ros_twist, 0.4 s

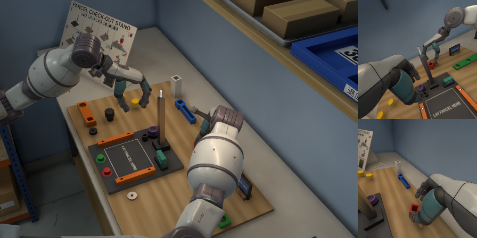R 829 181 106, -25 33 -91, 77 64 2, 49, tips 21 23 153, 30 93 155, 6 93 154. L 622 308 211, 5 -18 -98, -100 2 -5, 38, tips 21 -29 153, 30 -87 155, 6 -88 155. Base. Camera 268 -699 1057, 35 67 -65, 90 -44 3

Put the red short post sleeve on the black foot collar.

right_twist: {linear: {x: 0.015, y: 0.005, z: -0.014}, angular: {x: 0.06, y: 0.05, z: 0.14}}
right_gripper: {position: 0.049}
right_thumb: {thumb_x: 0.000, thumb_y: 0.000, thumb_z: 0.000}
right_index: {index_x: 0.000, index_y: 0.000, index_z: 0.000}
right_middle: {middle_x: 0.000, middle_y: 0.000, middle_z: 0.000}
left_twist: {linear: {x: 0.173, y: 0.118, z: -0.123}, angular: {x: 0.06, y: 0.01, z: 0.02}}
left_gripper: {position: 0.039}
left_thumb: {thumb_x: 0.000, thumb_y: 0.000, thumb_z: 0.000}
left_index: {index_x: 0.000, index_y: 0.000, index_z: 0.000}
left_middle: {middle_x: 0.000, middle_y: 0.000, middle_z: 0.000}
cmd_vel: {linear: {x: 0.000, y: 0.000}, angular: {z: 0.000}}
